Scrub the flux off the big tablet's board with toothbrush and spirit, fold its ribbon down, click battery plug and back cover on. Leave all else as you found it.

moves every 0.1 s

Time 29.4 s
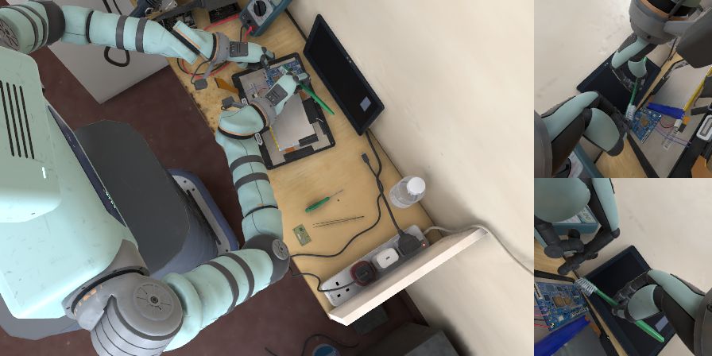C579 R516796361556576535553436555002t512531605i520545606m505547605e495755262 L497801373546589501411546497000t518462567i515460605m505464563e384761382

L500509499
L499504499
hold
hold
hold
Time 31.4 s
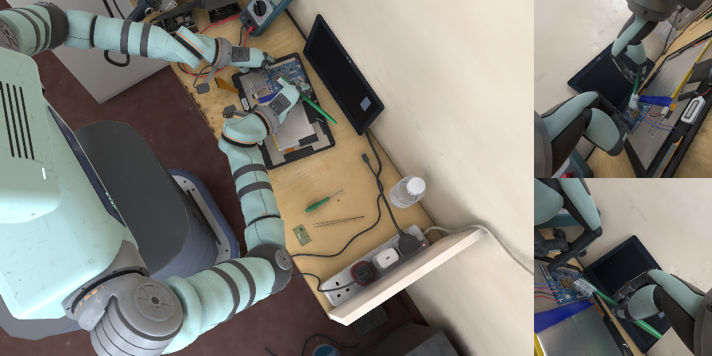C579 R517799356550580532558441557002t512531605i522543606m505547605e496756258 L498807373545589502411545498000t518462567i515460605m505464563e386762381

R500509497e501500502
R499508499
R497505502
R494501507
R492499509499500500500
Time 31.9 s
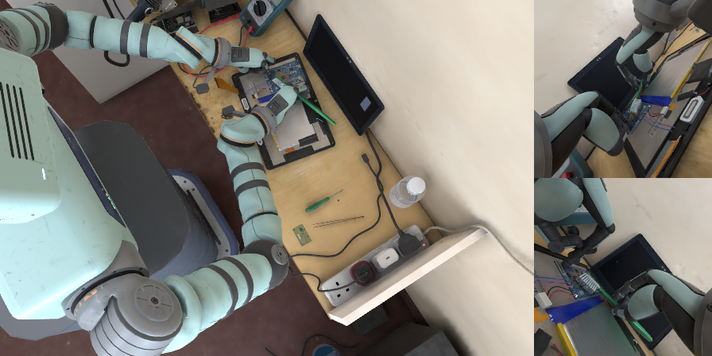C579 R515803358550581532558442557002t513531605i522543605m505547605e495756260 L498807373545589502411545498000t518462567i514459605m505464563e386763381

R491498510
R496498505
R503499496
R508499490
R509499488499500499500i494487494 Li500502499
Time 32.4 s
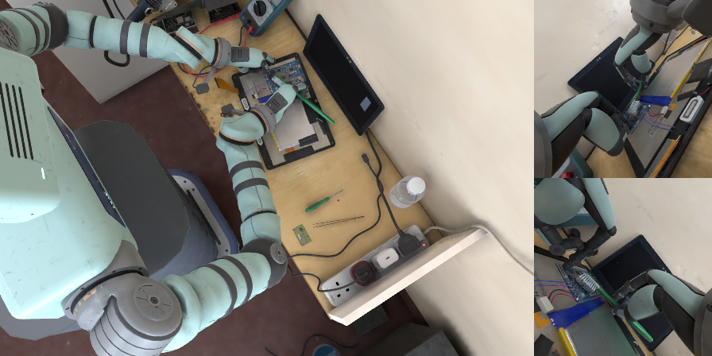C579 R516803357550581532558442557002t513531605i523543605m505547605e494756261 L498807373545589502411545498000t518462567i514459605m505464563e386763381

R504499494
R497499504
R493499510e496498512 Li500503499
R492499511i493486493 Li501504499
R497499505
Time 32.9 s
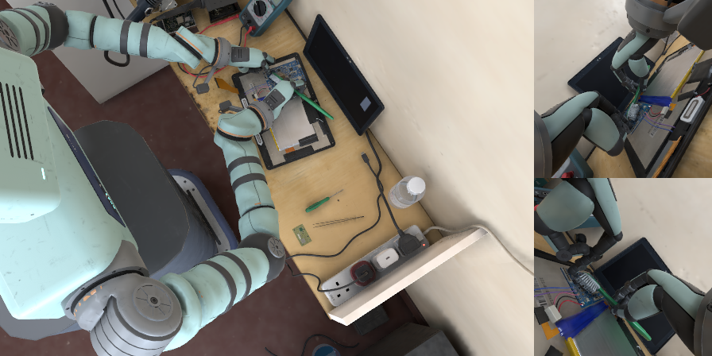C579 R514803360550581531557442558002t513531605i520544605m505547605e493756263 L498807373545589502411545498000t518462567i514459605m505464563e386763381

R504498497499500499500 Li500503499
R509498492t505524489i498487494 L500501499
R510499490
R505499496
R497499505500500499500t503523489i495485493
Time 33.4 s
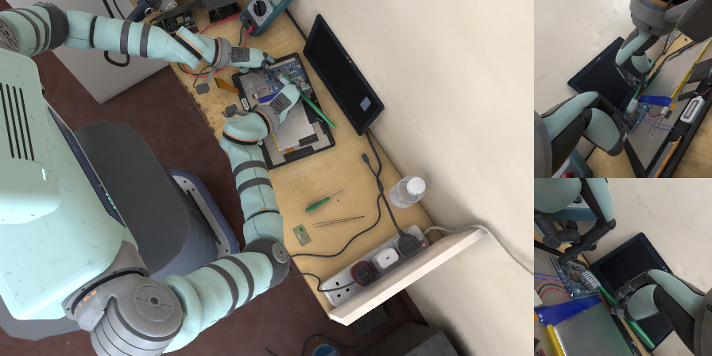C579 R517803358551581531557442558001t514531605i522544606m505546604e495756261 L498807373545589502411545498000t518462567i514460605m505464563e386763381

R492499510
R491498511
R496498506
R504499498499500500500
R507499493e507496496
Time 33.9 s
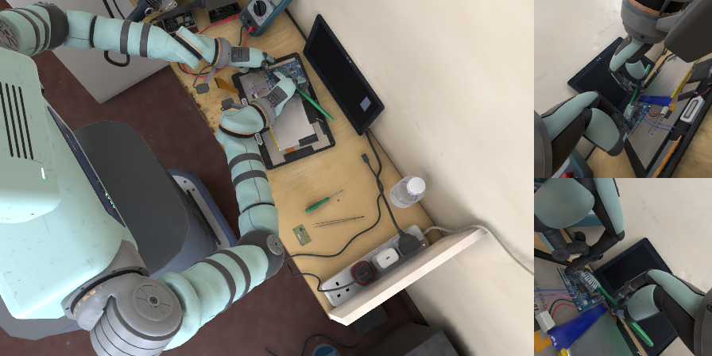C579 R516803361551581530557442559002t513531605i522544606m505546604e493756265 L498807373545589502411545498000t518462567i514460605m505464563e386763381

R508499491
R504499497500500499500
R498499505
R493498510
R492498511
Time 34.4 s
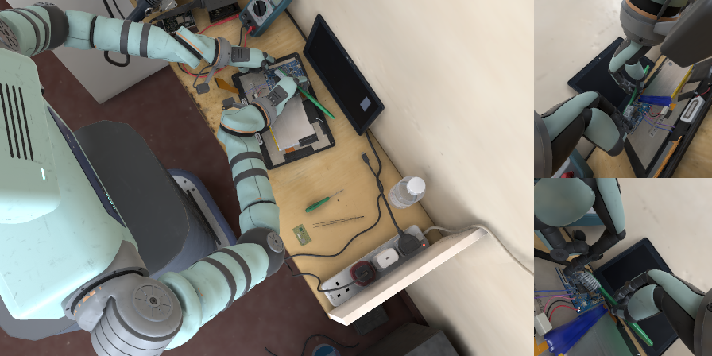C579 R516803362552580530556442559002t513531604i522544605m505546604e493755266 L498807373545589502411545498000t518462567i514460605m505464563e386763381

R494499508499500499500
hold
R499499500500500500500t502524490i494485493
R500499499
hold
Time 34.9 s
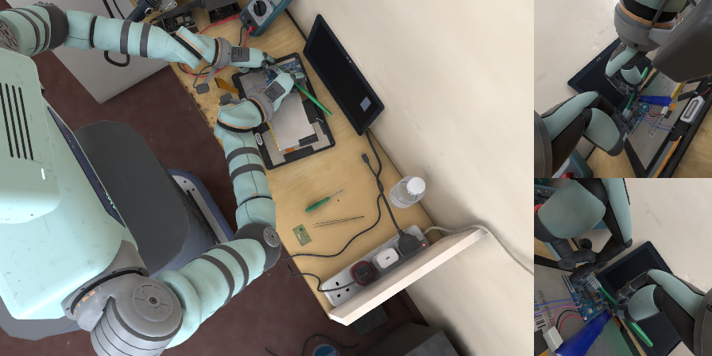C579 R515803364552580529556442559002t512531605i520544606m505546604e491755268 L498807373545589502411545498000t518462567i514460605m505464563e386763381

hold
hold
R501499499
hold
hold
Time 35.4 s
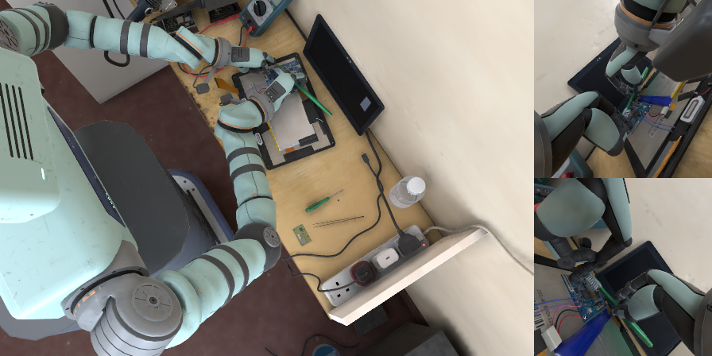C579 R515803364552580529556442559002t512531605i520544606m504546604e492755268 L498807373545589502411545498000t518462567i514460605m505464563e386763381

R501499499
R504499496
R508499492
R510499490
R508499491
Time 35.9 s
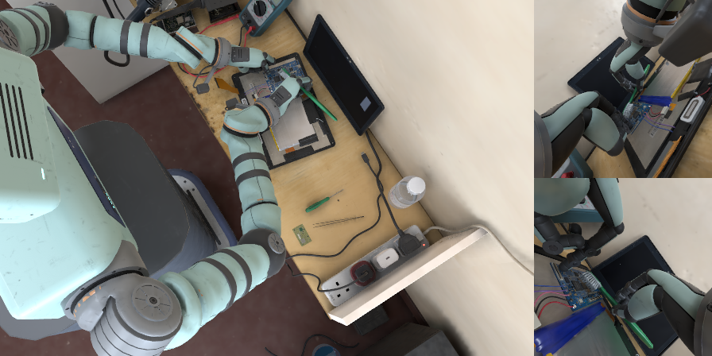C579 R518803361552580529556442559002t512531605i520544606m504546604e494755265 L498807373545589502411545498000t518462567i514460605m505464563e386763381

R502499498499500499500
R495499507e497497510
R492499511e495497514
R493499510
R500499502
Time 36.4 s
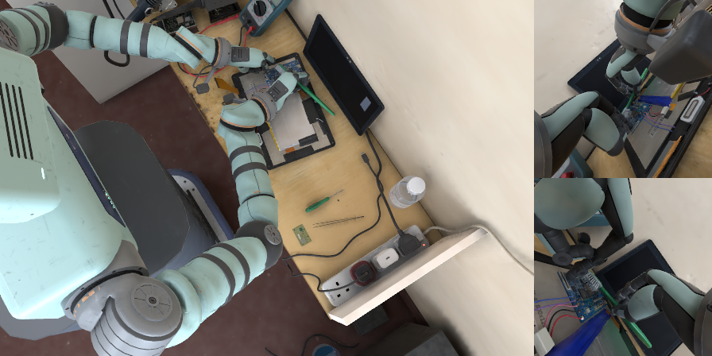C579 R516804364552580529556442560002t512531605i520544606m504546604e492754269 L498807373545589502411545498000t518462567i514460605m505464563e386763381

R507498494
R510499490499500499500
R509499491
R502499499
R495499506
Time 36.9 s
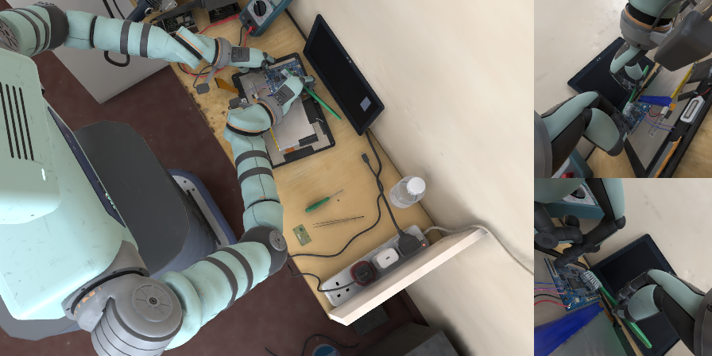C579 R519803362553580528555442560002t512531605i520544606m504546604e494754266 L498807373545589502411545498000t518462567i514460605m505464563e386763381

R492499510
R493499510
R500499502499500499500
R506498494
R510499490
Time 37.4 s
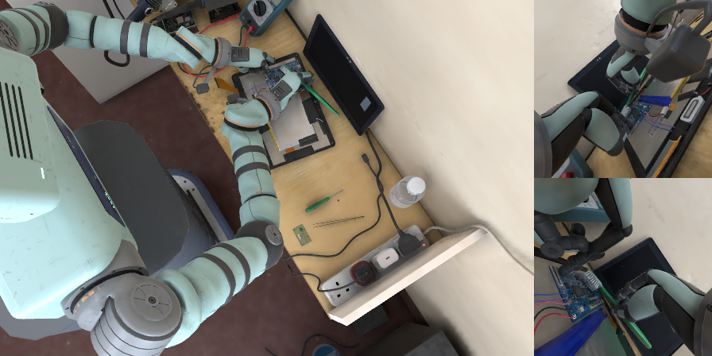C579 R519803363553580528555442560002t512531605i520544606m504546604e493754269 L498807373545589502411545498000t518462567i514460605m505464563e386763381

R509499491e508497494
R502499498
R494499506
R491499510499500499500 Li501502499
R492498509
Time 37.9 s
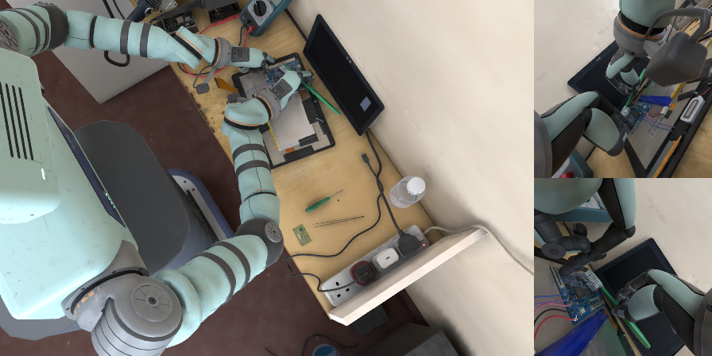C579 R518803365554580527554442561002t512531605i520544606m504546604e492753270 L498807373545589502411545498000t518463567i515460604m505464563e386763381

R498498501
R506499492 Li500501499
R509499489
R508498489 Li500500499
R505496492
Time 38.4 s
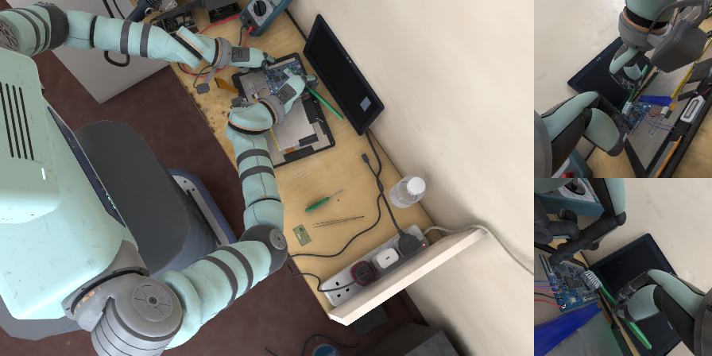C579 R521803361554580527554442561002t512531605i520544606m504546604e494754267 L498807373545589502411545498000t518463567i515461604m505464563e386763381

R502493496 Li499499500
R502488496e508496496
R501483495e510495494 Li499498500
R502480493t502524489i497486493m500492495 Li499498500
R503481491 Li499497500
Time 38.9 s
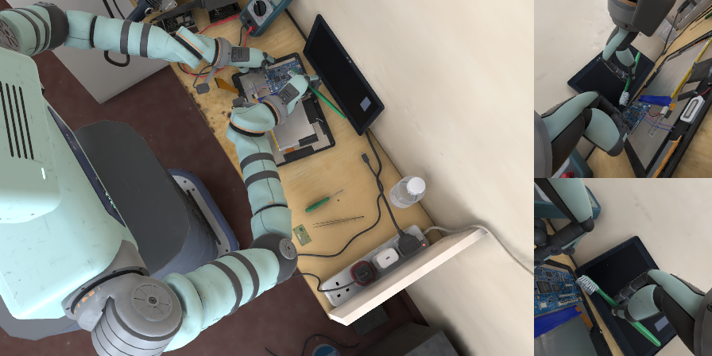C579 R522795359554580527554443561002t511531605i517544606m505546604e499752263 L498807373545589502411545498000t518463567i515460604m505464563e386763381

R503486491i498487494 Li499497500
R502491494i501488495m500493496 Li499496501
R501495497
Li499495501
Rt505523490i498486494m499491496
